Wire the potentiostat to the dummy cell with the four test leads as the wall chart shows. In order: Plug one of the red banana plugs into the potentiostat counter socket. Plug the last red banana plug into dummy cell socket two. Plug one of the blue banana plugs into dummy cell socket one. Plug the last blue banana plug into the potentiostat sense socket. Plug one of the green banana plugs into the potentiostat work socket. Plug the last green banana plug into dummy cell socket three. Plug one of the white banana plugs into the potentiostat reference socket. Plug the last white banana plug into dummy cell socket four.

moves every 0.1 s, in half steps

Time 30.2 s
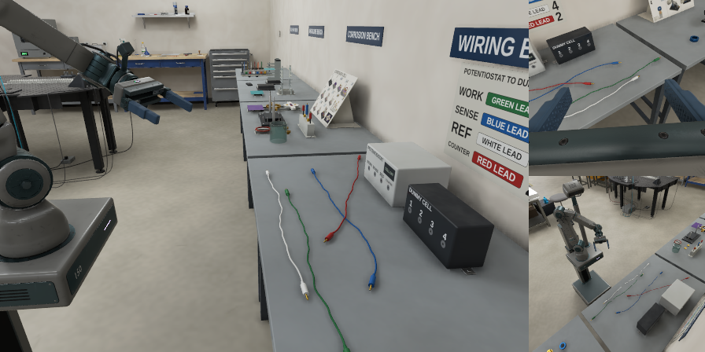C523 R450545449585538462459500409110e356478409

hold
B501500502
B502500508
B504500517
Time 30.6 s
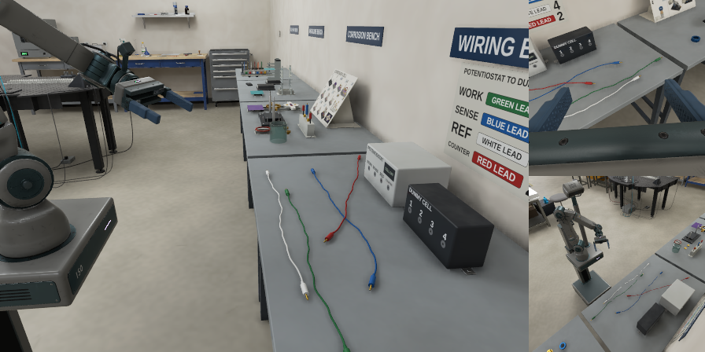C523 R450545450585538463460500408110e357478409

B506500526
B509500534
B511500542
R500500502 B512501549
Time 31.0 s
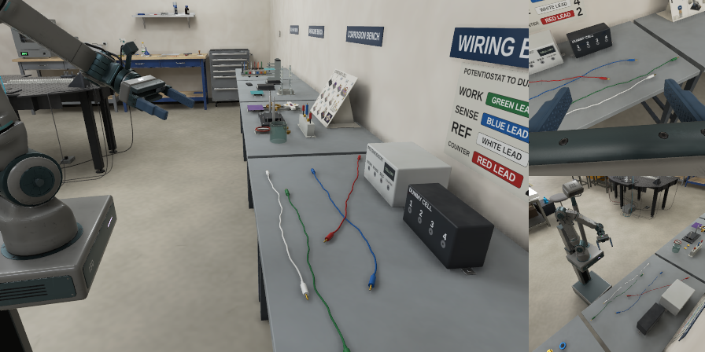C523 R451545461588538473470500405110e361478410

B514501556
B516501561
B517501566
B518501571
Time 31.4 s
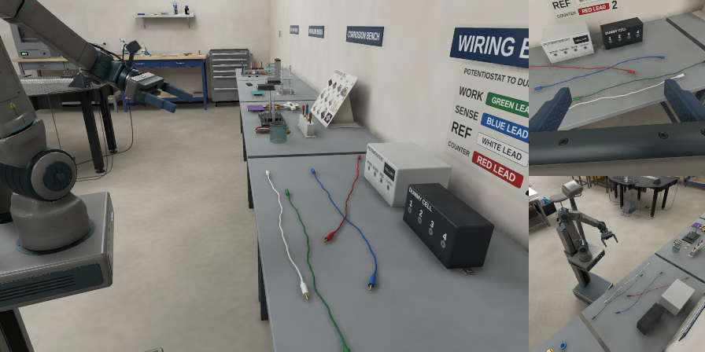C523 R448545480592538490489500401110e370477413

B519501576
B520502579
B521502582
R499500502 B522502583
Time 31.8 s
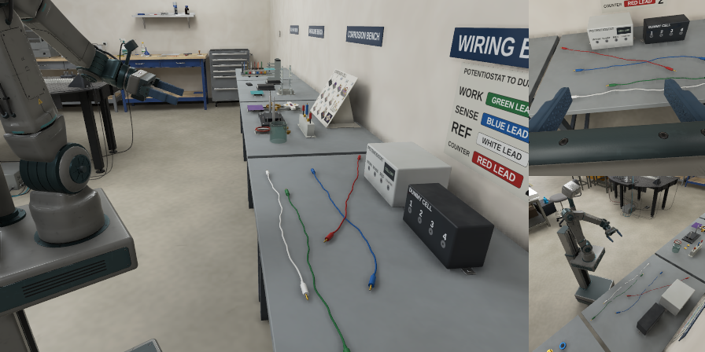C523 R441545499592538509509500400110e379477419

B522502584
B522502584
B521502583
B521502581
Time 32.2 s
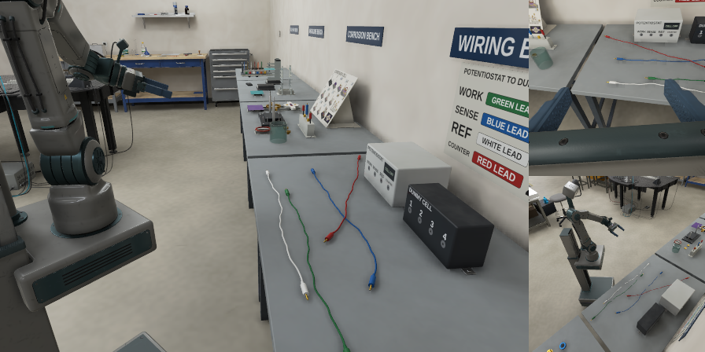C523 R428545521587538531534500406110e388477427

B520502579
B519502575
B518502571
B518502566
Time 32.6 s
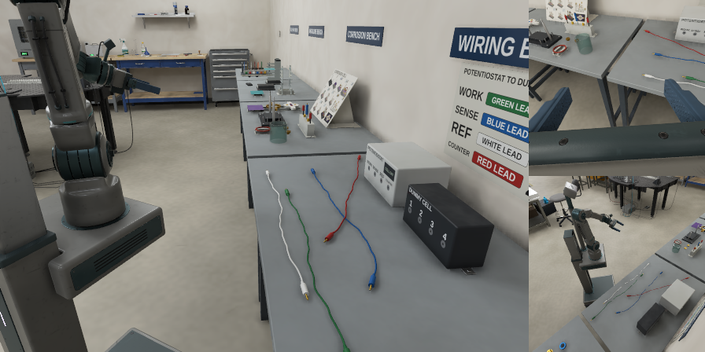C523 R409545539576538552557500418110e394477437

R502500499 B516501561
B514501555
B512501549
B511501543
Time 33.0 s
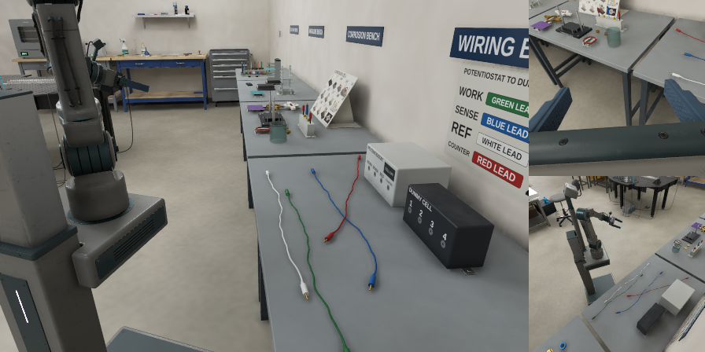C523 R397545546568538563568500427110e397477444

B509501534
B507501526
B505501518
R502500500 B502501511
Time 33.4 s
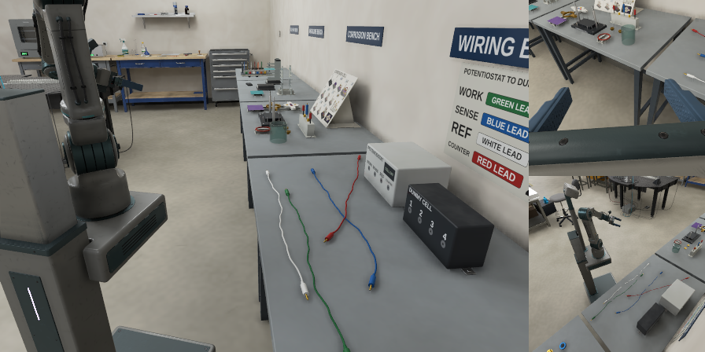C523 R389545550562538569574500433110e398477449

B501501503
B502501494
B504501484
B507501473
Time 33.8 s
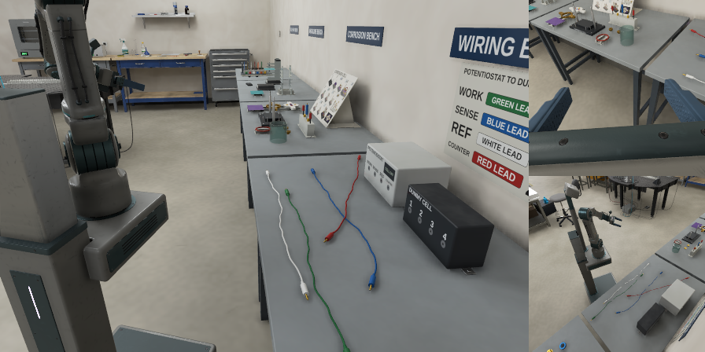C523 R392545551564538567572500431110e398478449

R502500501 B510500463
R502500501 B512500455
B514500447
B516500440
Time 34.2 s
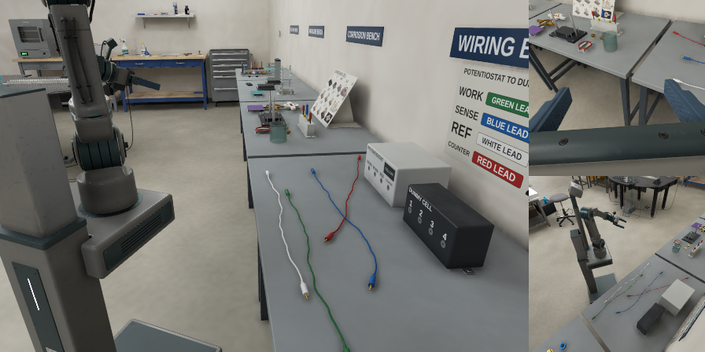C523 R407545555572538559563500422110e400478453

R502500499 B518499431
B519499424
B521499420
B522498416
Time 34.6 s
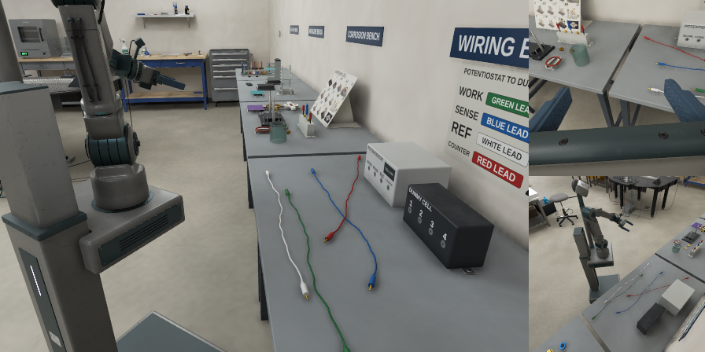C523 R430545556582538543546500411110e402478457

B523498412
R503500500 B523498410
B524498410
B524498410
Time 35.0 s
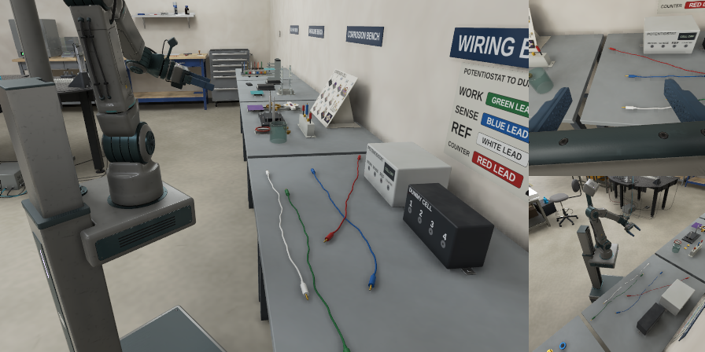C523 R459545551590538521523500403110e407478462

B524498411
B523498413
B522498417
B521498422
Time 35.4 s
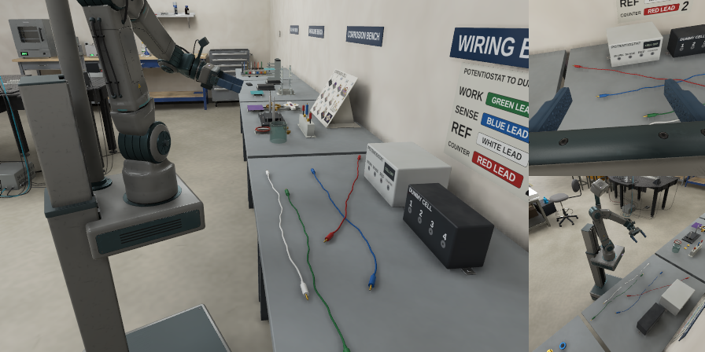C523 R481545542593538501501500400110e413478466

B519498428
B518498434
B516498442
R499500502 B514498450
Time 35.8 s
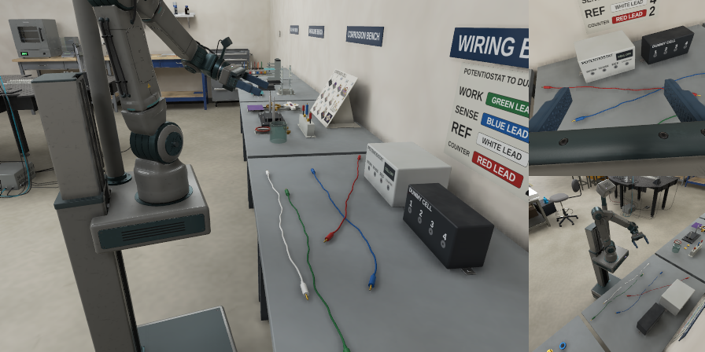C523 R502545527591538482480500402110e418478468

B512498459
B509499468
B507499478
B504499486
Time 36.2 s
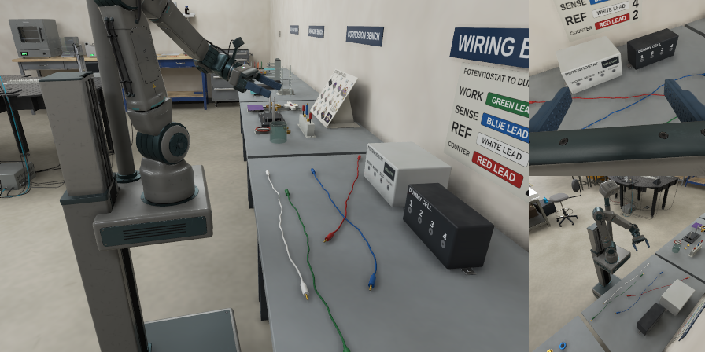C523 R509545521589538474472500404110e421478469

R498500501
hold
hold
hold
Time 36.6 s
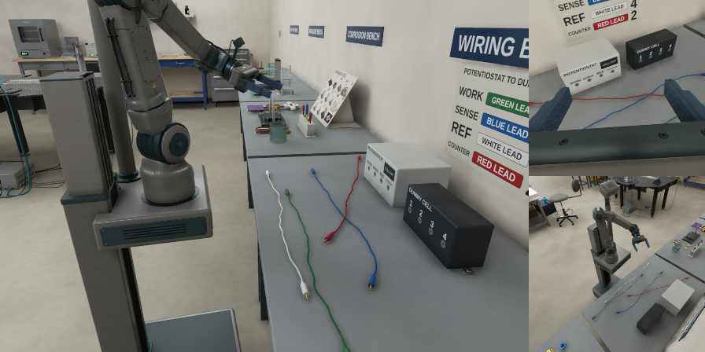C523 R509545520589538473471500404110e421477469

hold
R500500500 B500500500
R505502505502500502500
R512506511501498504500
R518512518503496507500
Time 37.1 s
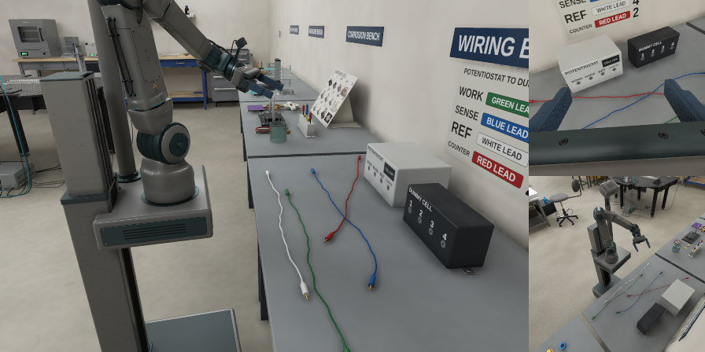C523 R511546522588540474472500404110e422477470

R526516528507496508500
R537520537508494510500
R546524543508494512500
R553526549509492514500
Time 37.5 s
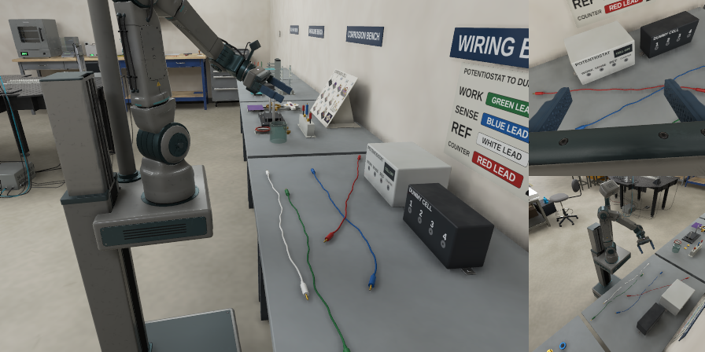C523 R518550529586547479475503403110e427476478

R562530555511490515500
R572532555513490513500
R582534557513488513500
R589534559514486511500
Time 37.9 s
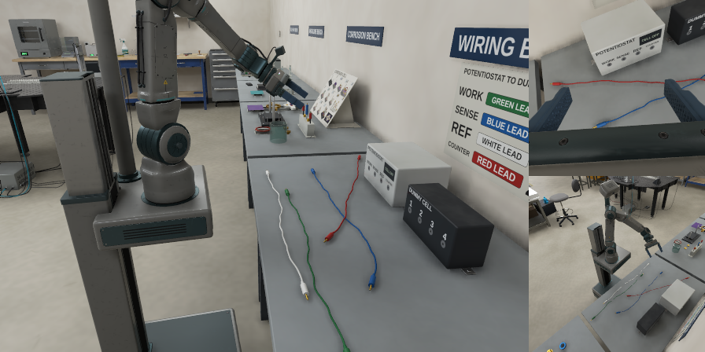C523 R535558542581558491482510402110e437476490

R598534558514486509500e558514570
R604536556513486507500e559520575
R611534555511482505500e561526577
R617532546512482501500e565532576
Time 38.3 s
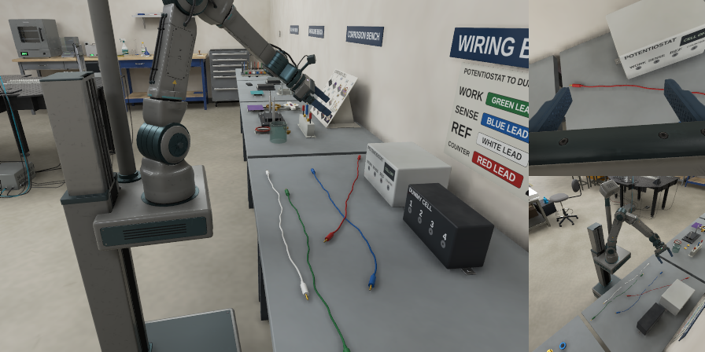C523 R558565554578563505492518402110e450480506

R620528543511480498500e566538574
R618526538507476495500e566546574
R615524536504472493500e566554574
R609522534502470490500e564562572
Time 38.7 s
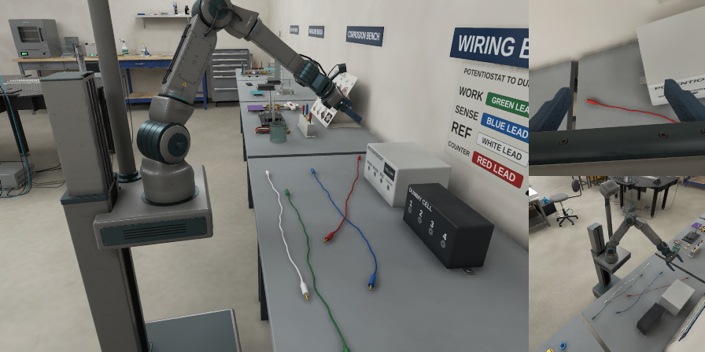C523 R583572563577560522510522403110e464490521

R600520537498468489500e560568571
R592520537494466489500e557574568
R577524540492462490500e556578563
R563528540490460492500e551582556
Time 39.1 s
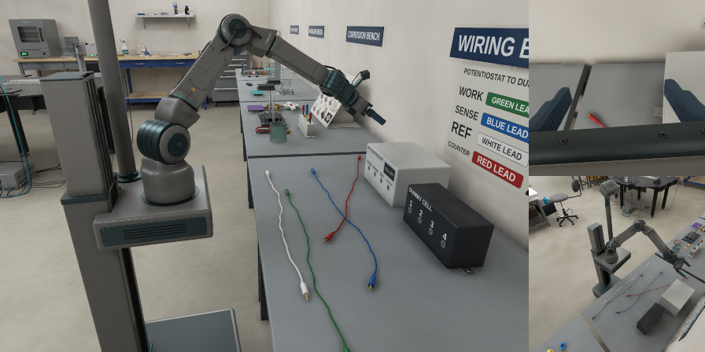C523 R599577570574556537532518407110e477505535

R548534543487458493500e548584550
R533540546485456495500e544584542
R519546545484456497500e541582536
R505552542484458498500e534578530
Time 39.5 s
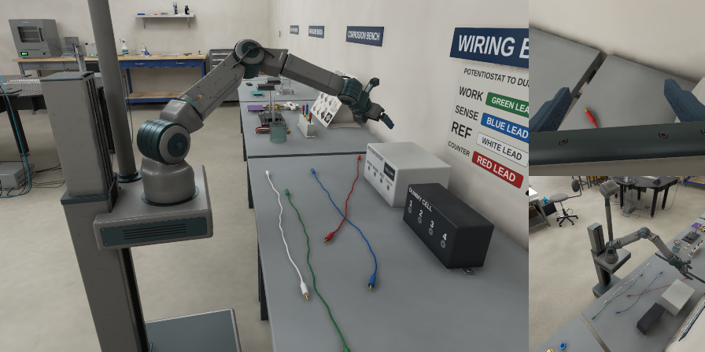C523 R607587580560559554563506423110e487523544

R493558539484458500500e531576525
R486560538481460504500e526574520
R478562534482462506500e523570515
R473562531484466507500e518562512
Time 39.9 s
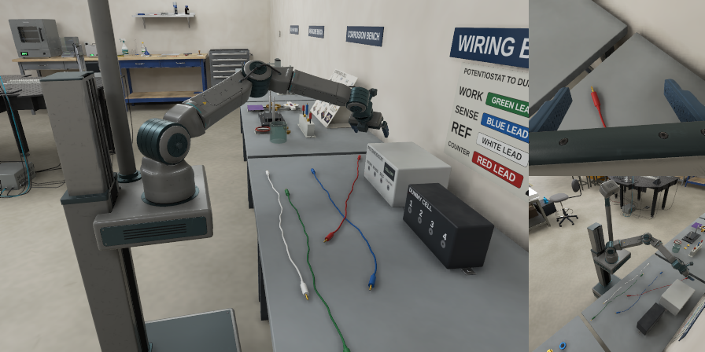C523 R604600588541569560583499444110e493539549

R470558524484468507500e514554509
R469552518486472507500e513548507
R473546512488476508500e509542504
R477538509490482506500e507534504
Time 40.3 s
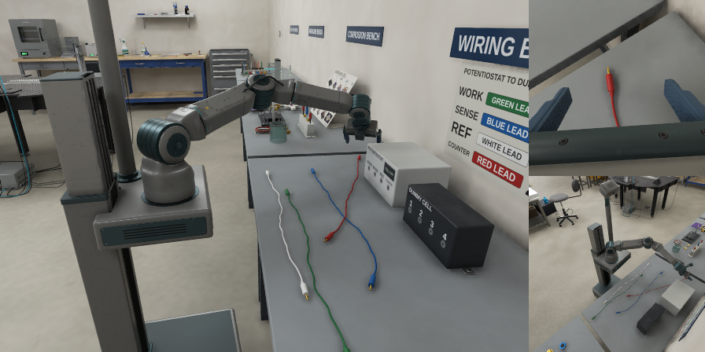C523 R597611592525576559592499462110e496550550

R482528506493486505500e506524501
R487518505497490503500e504514499
R494508501498496502500e502508500
R498502500
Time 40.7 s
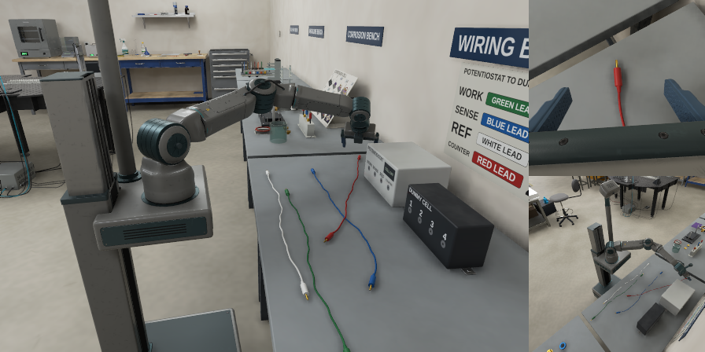C523 R595614592521578559594500467110e497553551

hold
hold
R506518511502500500460
R509538525502498500460
